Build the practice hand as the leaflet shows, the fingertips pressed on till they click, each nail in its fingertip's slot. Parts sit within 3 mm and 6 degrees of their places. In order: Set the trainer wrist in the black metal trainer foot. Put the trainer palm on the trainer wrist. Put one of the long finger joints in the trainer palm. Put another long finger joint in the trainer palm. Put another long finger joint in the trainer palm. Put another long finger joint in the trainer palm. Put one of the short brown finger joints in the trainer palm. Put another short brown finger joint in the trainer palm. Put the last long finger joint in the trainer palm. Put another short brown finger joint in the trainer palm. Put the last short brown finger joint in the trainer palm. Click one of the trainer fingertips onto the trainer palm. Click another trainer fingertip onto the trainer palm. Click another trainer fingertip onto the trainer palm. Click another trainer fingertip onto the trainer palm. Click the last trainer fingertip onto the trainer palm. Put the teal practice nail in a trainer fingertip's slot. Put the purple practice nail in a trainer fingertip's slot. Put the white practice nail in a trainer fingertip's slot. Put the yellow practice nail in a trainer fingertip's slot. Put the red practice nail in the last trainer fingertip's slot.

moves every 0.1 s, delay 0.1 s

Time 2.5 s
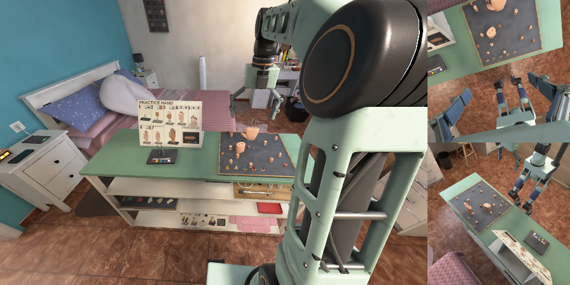C540 R535572375500600501600500493138e535509287

hold
B504502500
B513506502
B526512504
B538518505
B548522506
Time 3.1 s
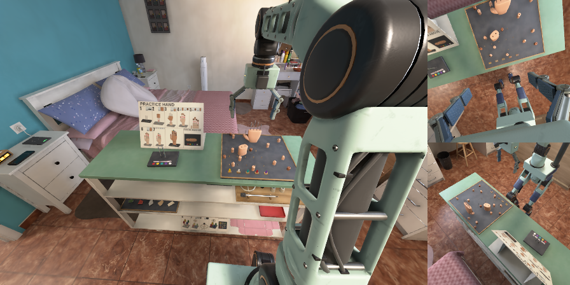C540 R535572375500600501600500493138e534509288

B552524506
B554525507
B551524507
B546521506
B536516504
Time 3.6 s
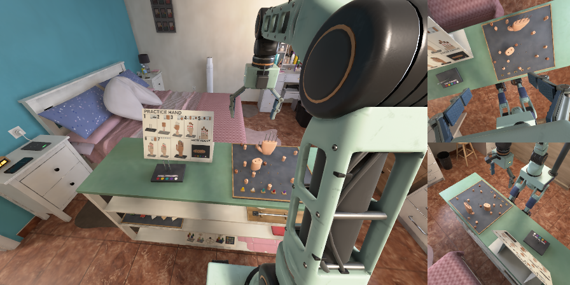C540 R535572375500600501600500493138e535509287

B524511503
B511505502
hold
hold
hold
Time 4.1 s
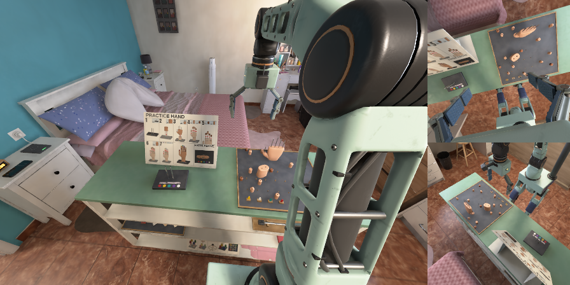C540 R535572375500600501600500493138e534509288

hold
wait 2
R500499500
R500494500e500494500
R500485500e500485500
R500478500e500480500
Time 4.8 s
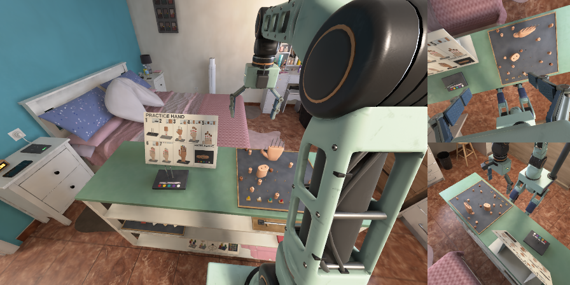C540 R535572375500600501600500493138e535507287

R500476500e500479500
R500476500e500479501
R500480500e500479500
R500487500e500480500
R500495500
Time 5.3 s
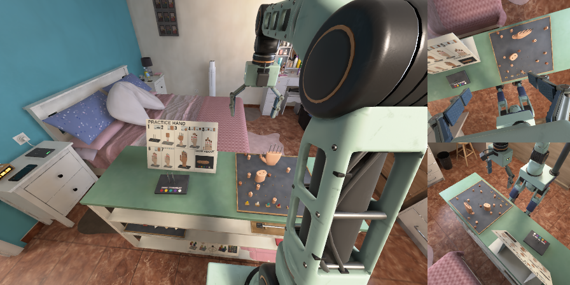C540 R535571375500600501600500493138e535508287

hold
hold
hold
R500499500
R501501500500501500460
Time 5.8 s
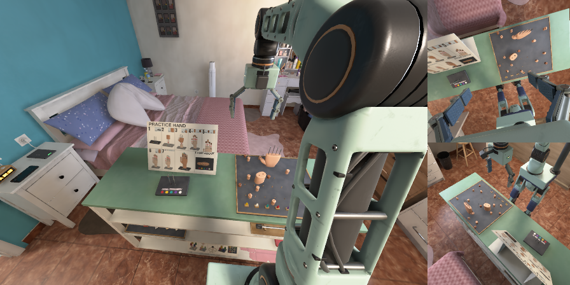C540 R535572375500600501600500493138e535509287

R502507500500503500460
R505514500500506500460
R509524501500510500460
R513533501500514500460
R516543501500518500460
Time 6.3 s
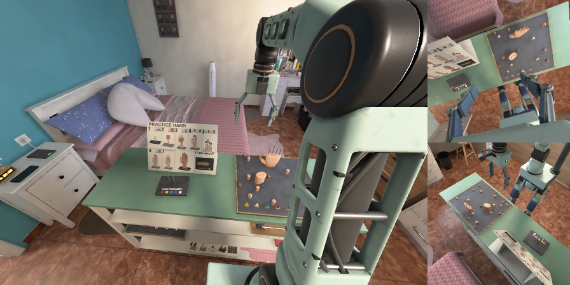C540 R538580375500600501598500481095e535509288

R518549501500520500466
R519551502500521500500
R519552502501522500500
R519553501501522500500
R519552501500522499500
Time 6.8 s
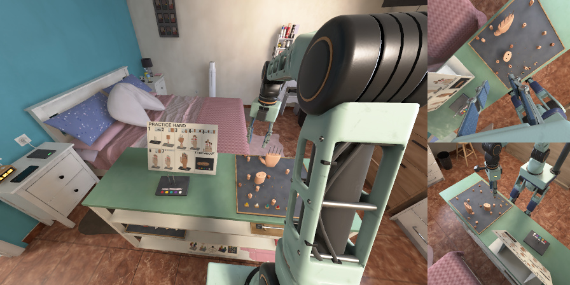C540 R548608376500600501583501444054e537512295

R519551501500522499500
R519552501501522500500
R520551501501521500500
R518549501501520500500
R515540501501517499500
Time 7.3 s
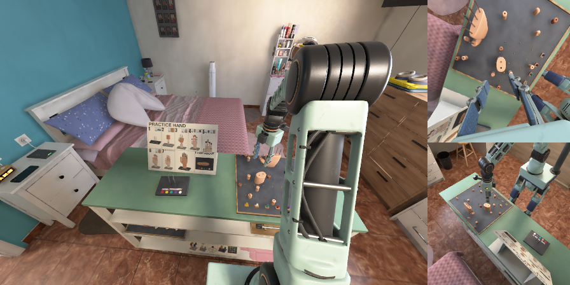C540 R559637377500600500553501415054e539520308

R512531501501513499500
R508521501500509500500
R505513500500506500500
R501505500
hold
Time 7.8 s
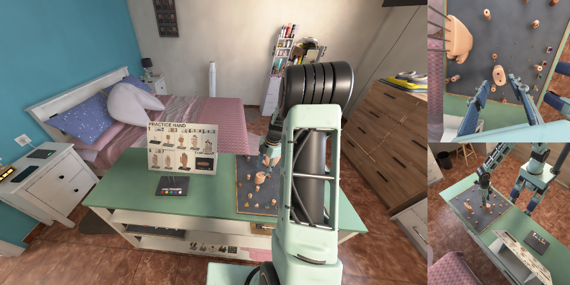C540 R564650378500600501535501406054e540525314

hold
R500500500
hold
hold
R500506500
R500512500500499500500
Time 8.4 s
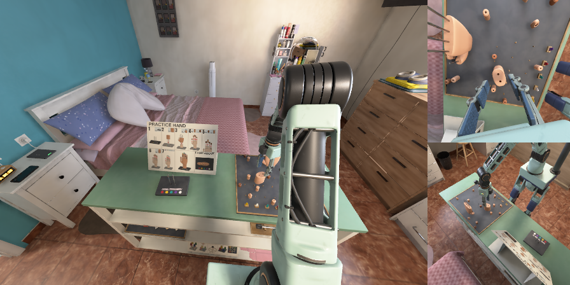C540 R564651378500600501536501407054e540525315

R500520499
R500525499500499500500
R500524499
R500518500
R500510500
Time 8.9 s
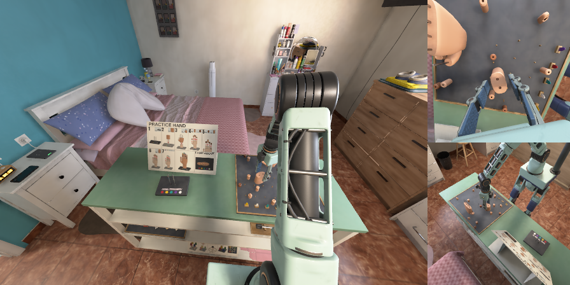C540 R564662377500600501537501407054e541530320

R500505500500500500460
R500502500500500500460
R500500500500500500460
R500500500500500500460
R500500500500500500490
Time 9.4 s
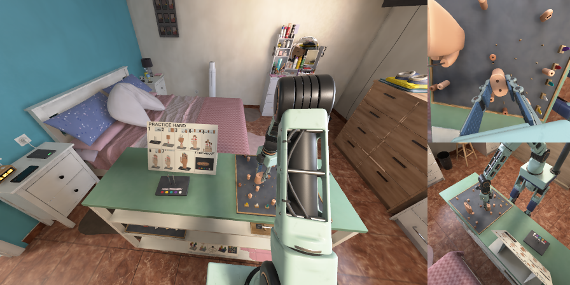C540 R564664377500600500537500407037e542531321

R500500501500500500490
R500499500500500500490
R500492500
R500484500
R499473500
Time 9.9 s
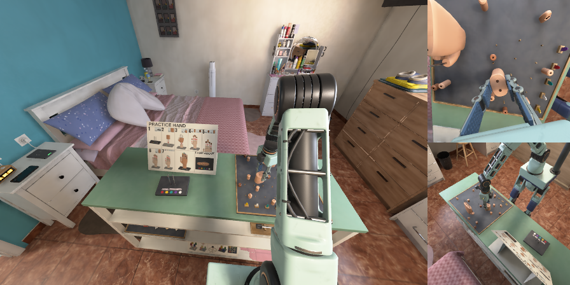C540 R564660378500600501537501407036e541529319

R498467500
R494467500
R486474499500501500500
R470479498500503500500
R455482498500505500500
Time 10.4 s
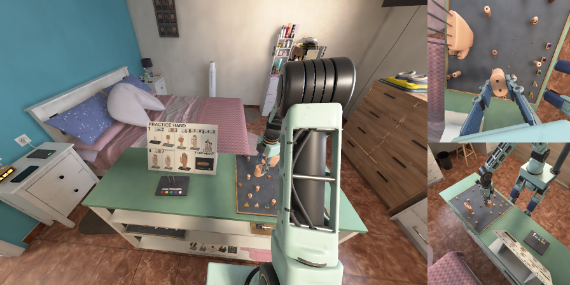C540 R556645377500600501535501406036e536522310

R445485497500506500500
R442488496499506500500
R439488497500506500500
R439489497500506500500
R439489496500506501500
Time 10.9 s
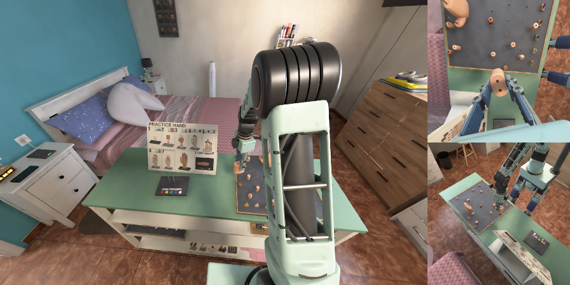C540 R524638375501600501524501403036e522517303

R441489496500506501500
R440489497500506500500
R439489497500506500500
R440491497500506501500
R440492496500506501500
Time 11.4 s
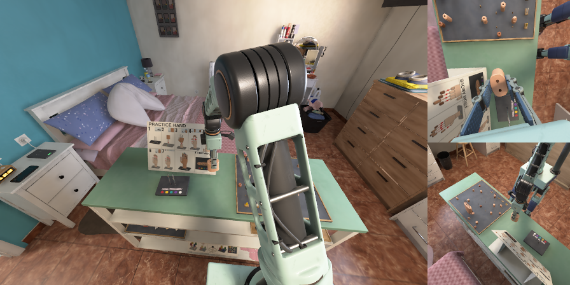C540 R491632373500600501512501401036e510518299

R438493496500506500500
R439496497500505500500
R439499497500504501500
R440501496501504501500
R447503497501504501500
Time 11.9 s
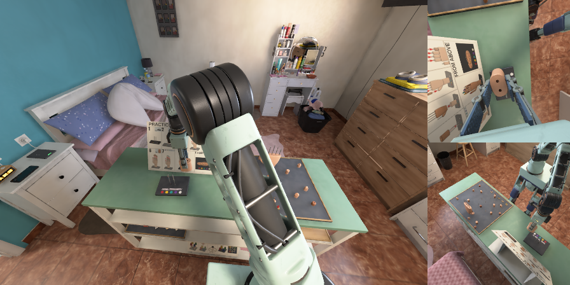C540 R457630370501600501502501400036e495525299

R456504497
R470504498500501501500
R481502499500501500500
R492501500
R497500500
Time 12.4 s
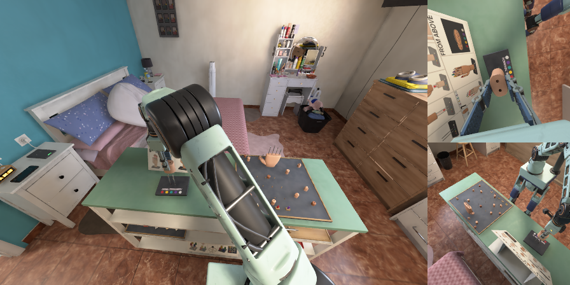C540 R442632369501600501499501400036e487532301

R500500500500500501500
hold
hold
hold
R499506498
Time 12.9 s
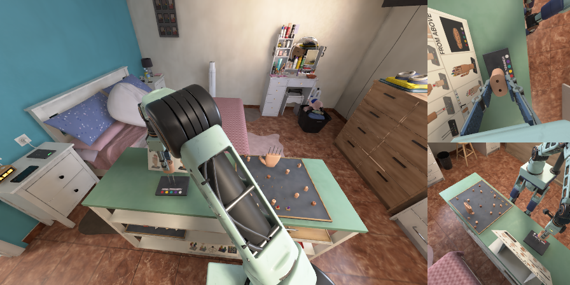C540 R442632369500600501499501400036e487531301

R499513497499500501500
R499516498
R500515500
R500513500
R500512499
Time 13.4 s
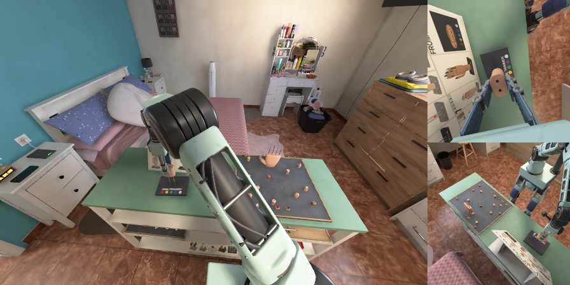C540 R442639369499600500499500400036e486534302

R499518499
R500525500
R500528501
R500528500
R500528499
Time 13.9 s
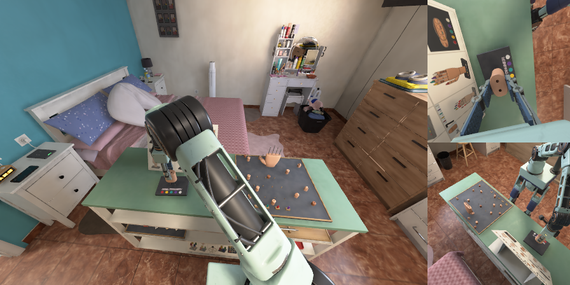C540 R441653368499600499499499400036e483539306

R500526500
R499518500
R499510500
hold
hold
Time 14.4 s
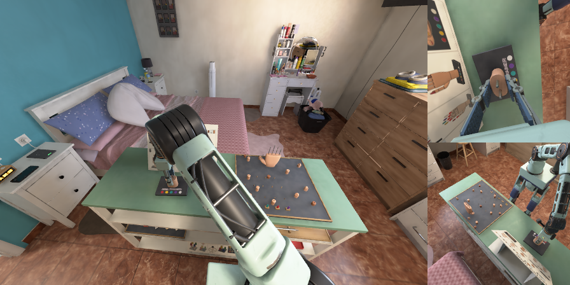C540 R441661369499600500499500400036e481543308

R500501500500500500516
hold
hold
R500500500
R500498500
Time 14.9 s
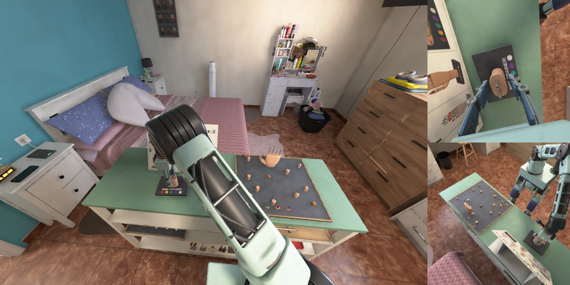C540 R441661368499600500499500400053e481543308

R500492500
R500484500
R500473500
R500464500500500499500
R501463501
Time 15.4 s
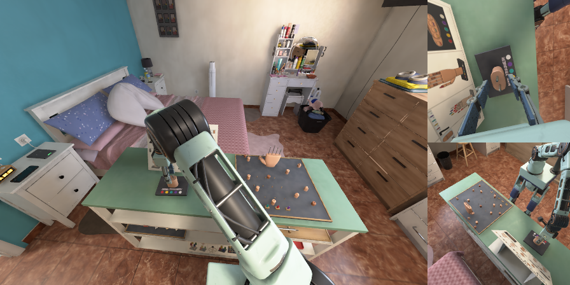C540 R441650368499600500499500400053e483538305

R505469501
R515479504
R528486508500501500500
R542493511
R553496514
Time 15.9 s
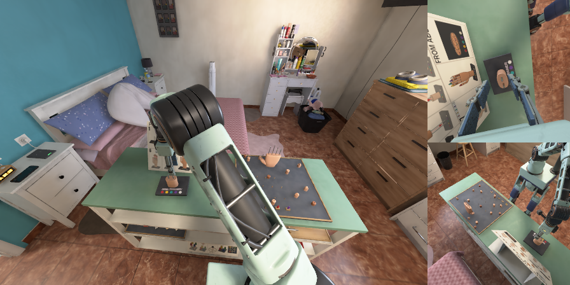C540 R453639372500600500498500400053e491530303

R557496515499501500500
R558495515
R558494515500501499500
R559493516
R559492515500501500500
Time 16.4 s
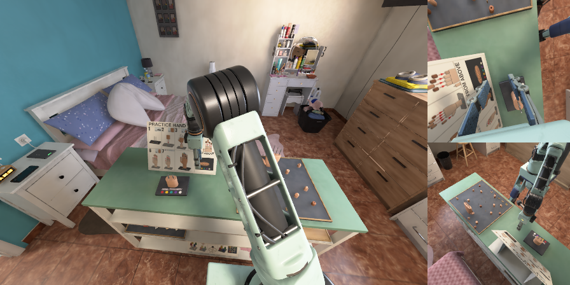C540 R485636380500600500497500400053e505525306

R558492515
R558492515500501499500
R559491516500501499500
R558491515500501500500
R558492515
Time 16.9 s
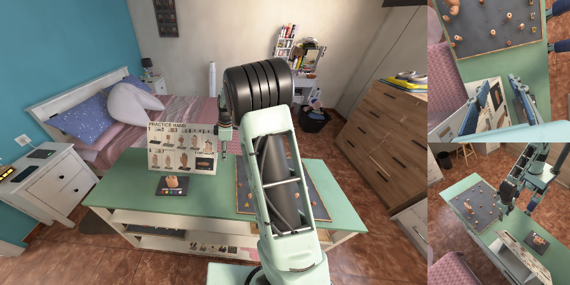C540 R517632389500600500495500400053e518524310

R557493516500501500500
R558492516
R557492515500501499500
R558492515501501499500
R558493515501501500500
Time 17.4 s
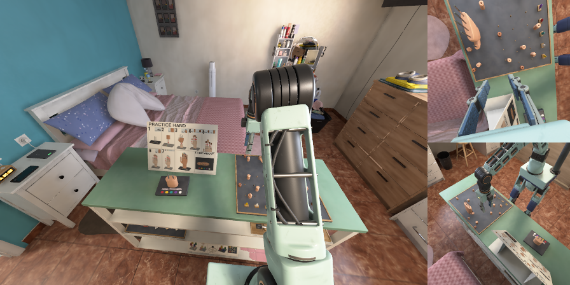C540 R550627398500600500494500400053e531528317

R557492515
R557493515500501500500
R555494515
R550498513501501499500
R540503511501501499500
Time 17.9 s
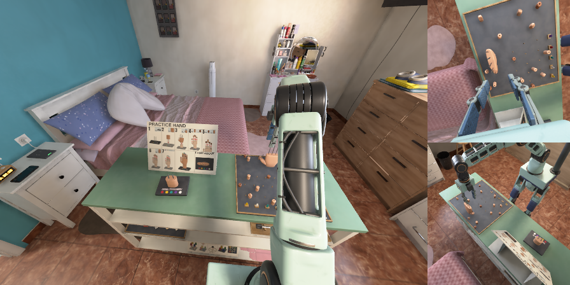C540 R582624406500600501492500400053e547539326

R526507507
R513510504
R504506502
hold
R500500500
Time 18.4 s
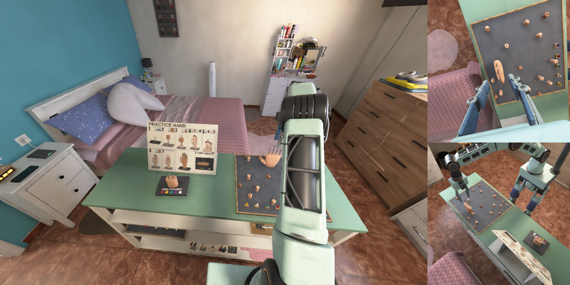C540 R588627408500600501491501400053e551544329

hold
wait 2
R501506500
R501514499
R501523499
R500529500
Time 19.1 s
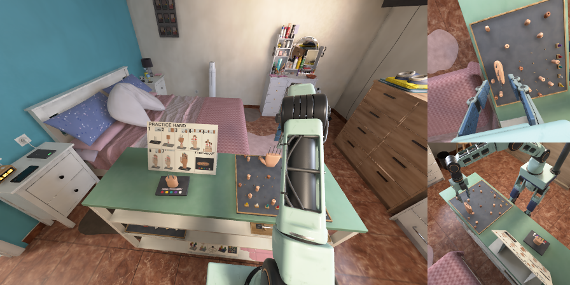C540 R588631408500600501491501400053e551545329

R500532500
R500532500
R500531500
R500531499
R500527500
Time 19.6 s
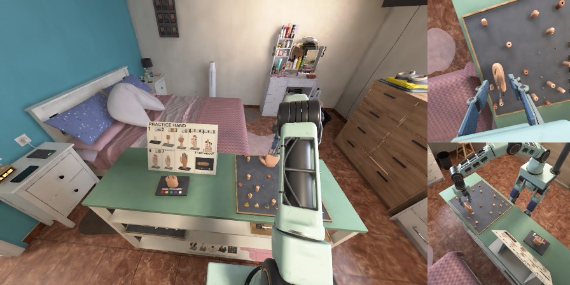C540 R588650408500600501491501400053e552551333

R500521500
R500512500
R500506499500500500460
R500502500500500500460
R500501500500500500460
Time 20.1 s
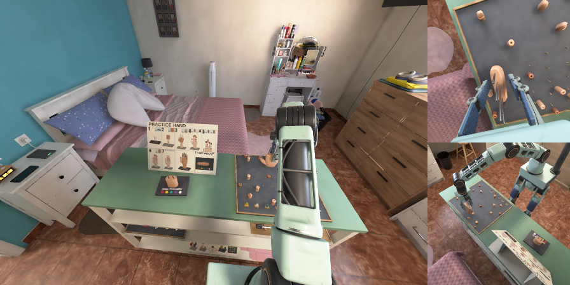C540 R588657408500600501491501400051e552554334

R500500500500500500460
R500500500500500500465
hold
R500498500
R500493500
